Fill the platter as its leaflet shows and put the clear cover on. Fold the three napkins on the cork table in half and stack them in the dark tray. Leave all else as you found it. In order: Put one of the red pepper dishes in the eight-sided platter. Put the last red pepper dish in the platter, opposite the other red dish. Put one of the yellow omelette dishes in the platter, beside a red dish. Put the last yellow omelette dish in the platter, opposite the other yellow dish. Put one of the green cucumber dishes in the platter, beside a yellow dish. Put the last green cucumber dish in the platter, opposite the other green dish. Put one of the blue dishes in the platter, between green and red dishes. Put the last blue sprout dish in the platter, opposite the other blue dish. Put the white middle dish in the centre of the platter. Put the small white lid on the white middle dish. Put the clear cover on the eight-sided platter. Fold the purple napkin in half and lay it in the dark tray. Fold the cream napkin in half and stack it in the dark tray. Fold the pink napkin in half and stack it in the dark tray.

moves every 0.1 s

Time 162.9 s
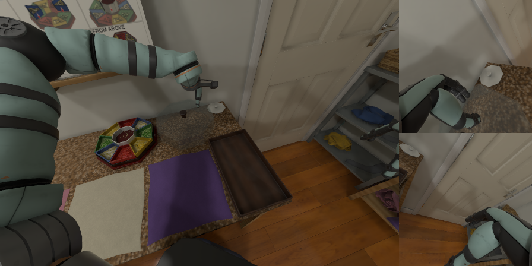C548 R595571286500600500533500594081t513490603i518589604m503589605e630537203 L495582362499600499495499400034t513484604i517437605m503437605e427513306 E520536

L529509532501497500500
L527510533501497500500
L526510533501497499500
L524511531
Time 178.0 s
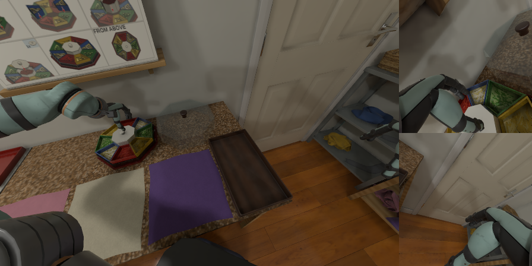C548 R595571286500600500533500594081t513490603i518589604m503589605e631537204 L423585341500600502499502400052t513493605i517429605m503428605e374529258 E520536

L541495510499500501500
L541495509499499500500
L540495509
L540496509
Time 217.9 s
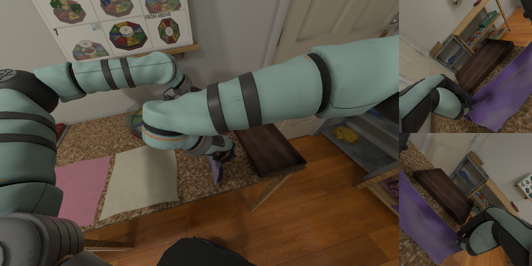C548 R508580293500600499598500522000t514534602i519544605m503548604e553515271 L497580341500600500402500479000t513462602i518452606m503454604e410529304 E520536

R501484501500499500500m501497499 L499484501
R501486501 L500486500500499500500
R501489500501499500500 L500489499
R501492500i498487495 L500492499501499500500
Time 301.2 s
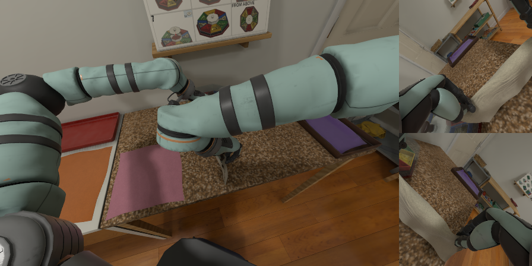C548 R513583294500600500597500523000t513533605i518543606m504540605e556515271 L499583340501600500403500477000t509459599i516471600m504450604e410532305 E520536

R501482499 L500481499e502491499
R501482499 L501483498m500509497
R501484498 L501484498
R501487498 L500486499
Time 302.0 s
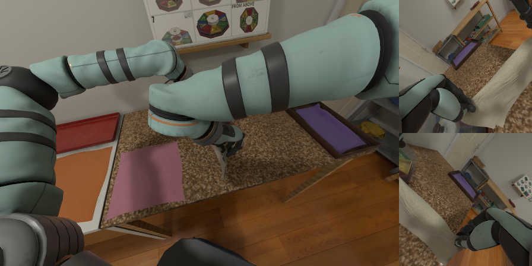C548 R513574294500600500597500523000t513533605i518543606m504540605e557508267 L499574340501600500403500477000t509459599i516471600m503450604e411528304 E520536

hold
hold
hold
hold
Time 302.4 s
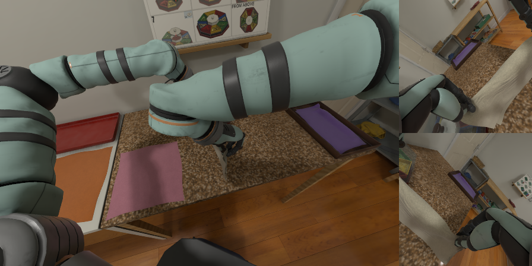C548 R513573294500600500597500523000t513533605i518543606m504540605e557508267 L499574340501600500403500477000t509459599i516471600m503450604e411528304 E520536

hold
hold
hold
hold
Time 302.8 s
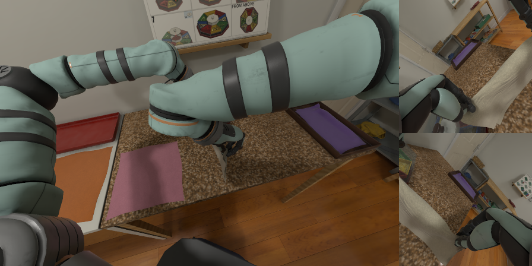C548 R513574294500600500597500523000t513533605i518543606m504540605e557508267 L499574340501600500403500477000t509459599i516471600m503450604e411528304 E520536

hold
hold
Lt507482490
hold
hold
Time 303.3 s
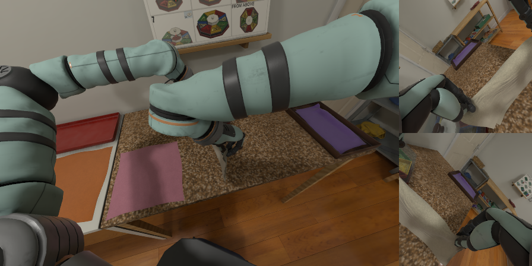C548 R513574294500600500597500523000t513533605i518543606m504540605e557508267 L499574340501600500403500477000t509458599i516470600m503450604e411528304 E520536

hold
R500499498 L500497498m500509496
R500500498 L500495498
R500501498 L501494498m501509496
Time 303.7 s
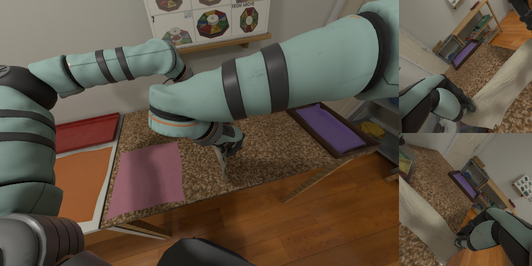C548 R513574294500600500597500523000t513533605i518543606m504540605e557508268 L499573340501600500403500477000t509458599i516470600m503451604e410528304 E520536

R500501498 L501493498
R500501498 L501493498
R500501498e501506503 L500493499
R500501499 L500494499
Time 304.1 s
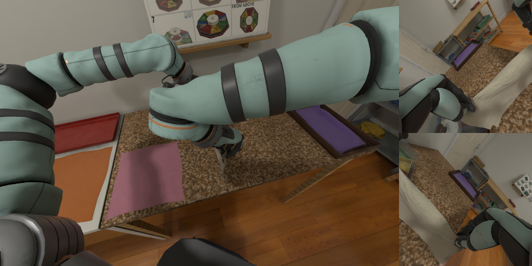C548 R513575294500600500597500523000t513533605i518543606m504540605e557509268 L499571340501600500403500477000t510458599i516470600m504451604e411527304 E520536

L501496498
R501500498 L501497498
hold
hold
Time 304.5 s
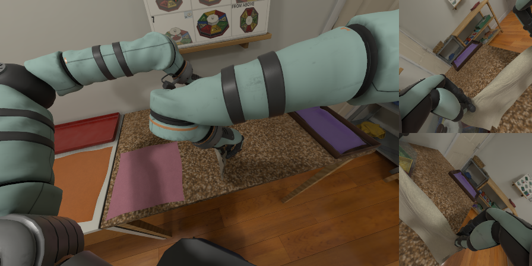C548 R513576294500600500597500523000t513533605i518543606m504540605e557510269 L499570340501600500403500477000t510458599i516470600m504451604e411526304 E520536

hold
hold
hold
hold
B501499500
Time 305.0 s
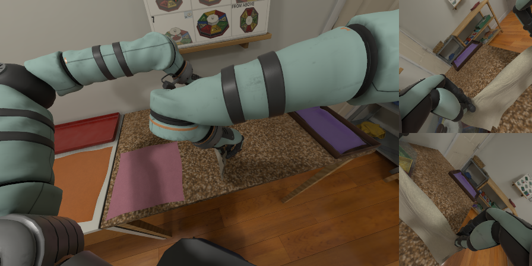C548 R513576294500600500597500523000t513533605i518543606m504540605e557510269 L499570340501600500403500477000t510458599i516470600m504451604e411526304 E520536

B504494500
B508486500
B513479500
B518472500
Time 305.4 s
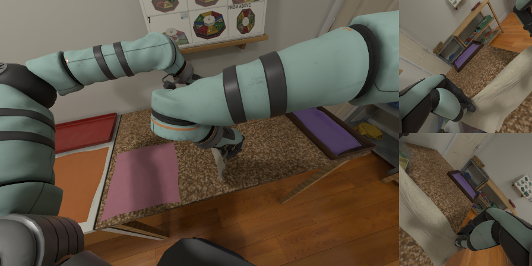C548 R513576294501600500597499523000t513533605i518543606m504540605e561510269 L500570340501600500403501477000t510458599i516470600m504451604e414527305 E520536

B522465500
B525459500
B529454499
R500498498 B532449499
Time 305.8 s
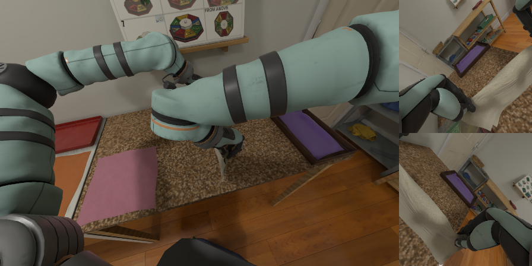C548 R513575294500600500597500523000t513533605i518543606m504540605e558510269 L500570340501600500403501477000t510458599i516470600m504451604e412526304 E520536

B533446500
B535444500
B536442499
L500498499 B536441499
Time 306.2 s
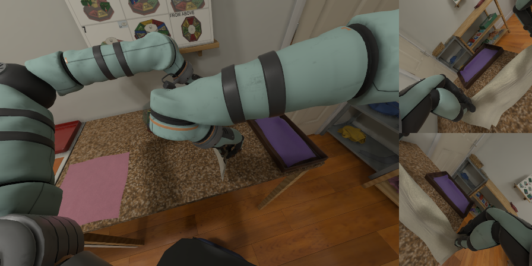C548 R513575294500600500597500523000t513533605i518543606m504540605e561510269 L500570340501600500403500477000t510458599i516470600m504451604e415526305 E520536

B536442499
B535444499
B534447500
B532450500
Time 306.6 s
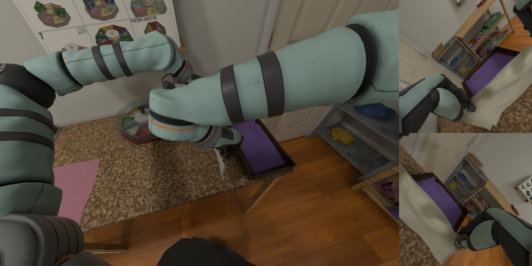C548 R512575294500600500597500523000t513533605i518543606m504540605e559510269 L499570340500600500403500477000t510458599i516470600m504451604e413526305 E520536

B528454500
B525460500
B521466499
B517472499
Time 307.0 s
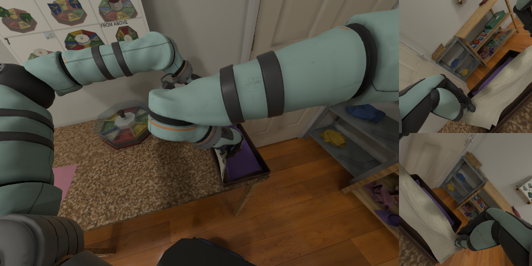C548 R512575293500600500597500523000t513533605i518543606m504540605e555510268 L499570339500600500403500477000t510458599i516470600m504451604e409526303 E520536

B513479500
B508487500
hold
hold
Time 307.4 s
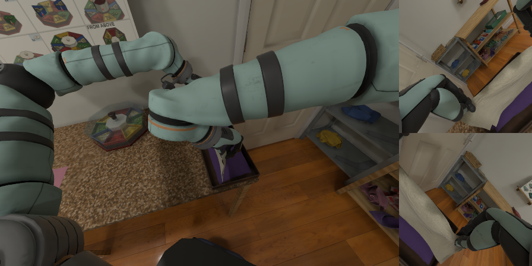C548 R512575293500600500597500523000t513533605i518543606m504540605e555510268 L499570339500600500403500477000t510458599i516470600m504451604e409526303 E520536

hold
hold
hold
hold
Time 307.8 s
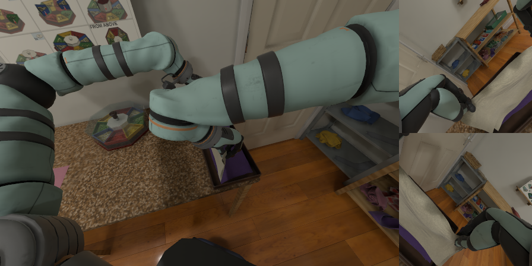C548 R513575294500600500597500523000t513533605i518543606m504540605e557510269 L500570340501600500403500477000t510458599i516470600m504451604e411526304 E520536

hold
hold
hold
hold
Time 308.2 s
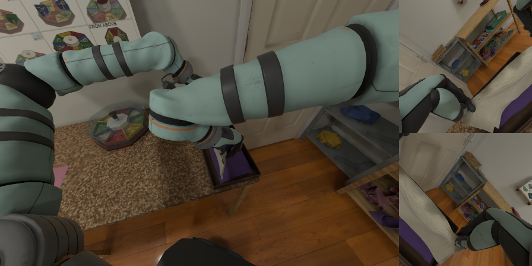C548 R512575294500600500597500523000t513533605i518543606m504540605e557510268 L499570340501600500403500477000t510458599i516470600m504451604e411526304 E520536

hold
hold
hold
hold
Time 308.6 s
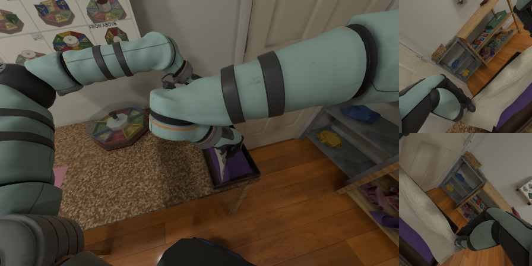C548 R512575294500600500597500523000t513533605i518543606m504540605e557510268 L499570340501600500403500477000t510458599i516470600m504451604e411526304 E520536

hold
hold
hold
hold
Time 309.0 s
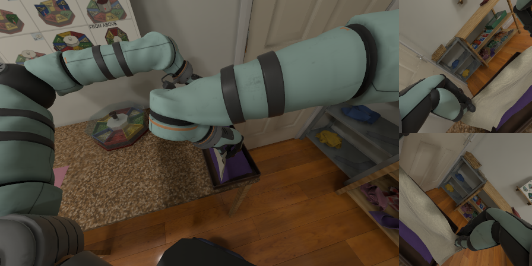C548 R512575294500600500597500523000t513533605i518543606m504540605e557510269 L499570340501600500403500477000t510458599i516470600m504451604e411526304 E520536

hold
hold
hold
hold
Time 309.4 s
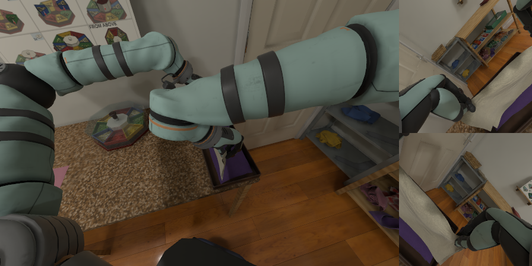C548 R512575294500600500597500523000t513533605i518543606m504540605e557510268 L499570340501600500403500477000t510458599i516470600m504451604e411526304 E520536

hold
hold
hold
R500500499 L500499499
R499501500 L499501500
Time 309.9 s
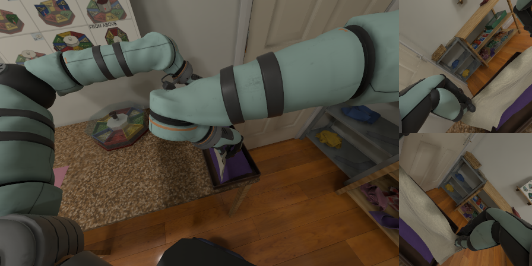C548 R512576294500600500597500523000t513533605i518543606m504540605e556510269 L499570340501600500403500477000t510458599i516470600m504451604e411526304 E520536

R498503501 L497503501
R496505502 L495505502
R495506503 L494506502
R495507503 L493507502
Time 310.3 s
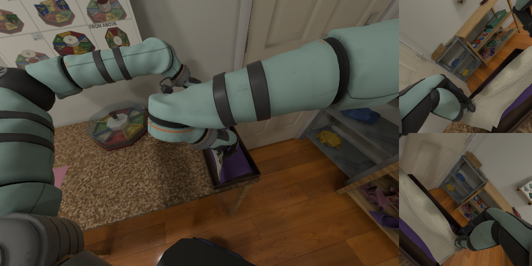C548 R510579295500600500597500523000t513533605i518543606m504540605e554512270 L497573341501600499403501477000t510458599i516470600m504451604e409528304 E520536

R496508502 L495509502
R497508501 L497509502
R499508501 L499508500500499500500
R501507500 L501508499
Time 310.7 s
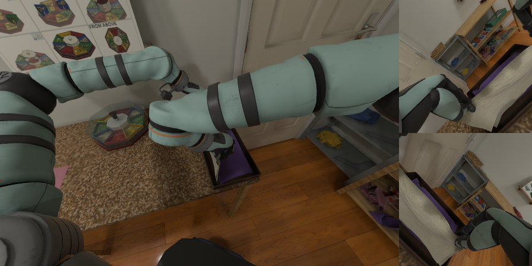C548 R509583296500600500597500523000t513533605i518543606m504540605e552515271 L495578342501600499403501476000t510458599i516470600m504451604e408530303 E520536

R502506499 L502508499
R503506499500499501500 L503508499500500501500
R504506500 L504508499
R504506500500500501500 L504508500500500501500
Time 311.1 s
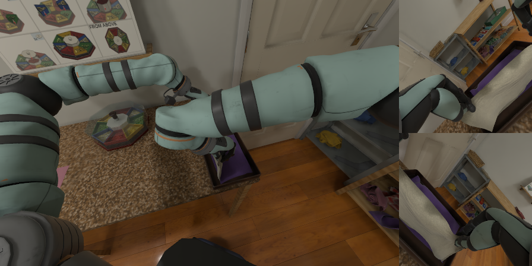C548 R510586297499600500597501524000t513533605i518543606m504540605e554518272 L497582343500600499403500476000t510458599i516470600m504451604e409532305 E520536

R505505499500500502500 L505508500500500502500
R506505500500500502500 L506508500500500502500
R508506500499500503500 L507507500500500503500
R508506500499500503500 L508507500500500503500
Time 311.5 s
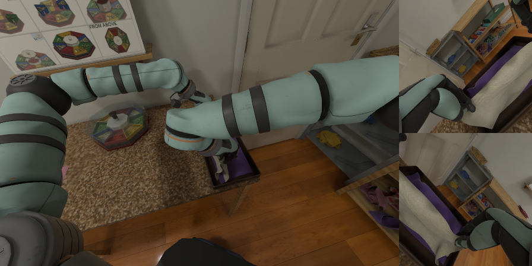C548 R513590297495600499597505524000t513533605i518543606m504540605e558520273 L499587343496600499403496476000t510458599i516470600m504451604e413533307 E520536

R509506501500500503500 L510507500499500503500
R509506501500500504500 L510508501499500504500
R510506501499500504500 L510508501500500504500
R510506501499500504500 L511507501500500504500
